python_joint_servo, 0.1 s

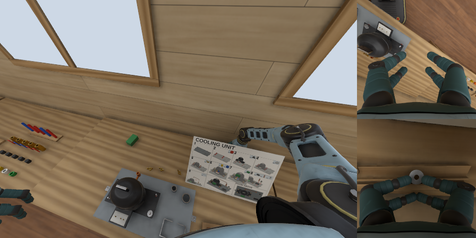R joints 61 56 -117 52 111 -36 -72, 425 -519 17, 6 -3 -100, 46 89 0, 15, tips 19 -15 109, 19 16 109, -19 6 108, -19 -7 108. L joints 66 109 -67 129 97 -86 -68, 309 413 352, -2 -2 -100, 0 100 -2, 40, tips 18 28 131, 19 -28 131, -19 -28 131, -19 28 131. Torso joints 921. Base. Camera 130 -23 772, 67 -20 -72, -28 -96 0
right.servo_j([1.063, 0.983, -2.044, 0.914, 1.939, -0.636, -1.255])
right.gripper.move(0.015)
right.move_thumb(0.019, -0.015, 0.109)
right.move_index(0.019, 0.016, 0.109)
right.move_middle(-0.019, 0.006, 0.108)
right.move_ring(-0.019, -0.007, 0.108)
left.servo_j([1.145, 1.894, -1.163, 2.257, 1.695, -1.496, -1.183])
left.gripper.move(0.040)
left.move_thumb(0.018, 0.028, 0.131)
left.move_index(0.019, -0.028, 0.131)
left.move_middle(-0.019, -0.028, 0.131)
left.move_ring(-0.019, 0.028, 0.131)
torso.move(0.921)
base.move(0.000, 0.000, 0.000)

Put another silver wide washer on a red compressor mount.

right.servo_j([1.109, 1.023, -2.060, 0.979, 1.897, -0.650, -1.216])
right.gripper.move(0.000)
right.move_thumb(0.019, -0.011, 0.107)
right.move_index(0.019, 0.011, 0.106)
right.move_middle(-0.019, 0.004, 0.106)
right.move_ring(-0.019, -0.004, 0.106)
